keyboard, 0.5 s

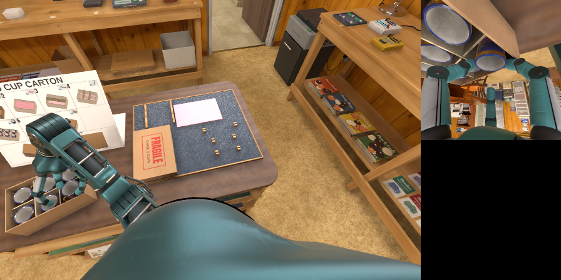R -450 560 180, -12 85 -51, 74 -27 -62, 62, tips 0 -38 153, 31 18 154, -38 22 152. Base. Camera 658, 0 83 55, 100 0 0

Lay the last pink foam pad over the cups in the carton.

> z2 thumb 0 3 0 index 2 1 -1
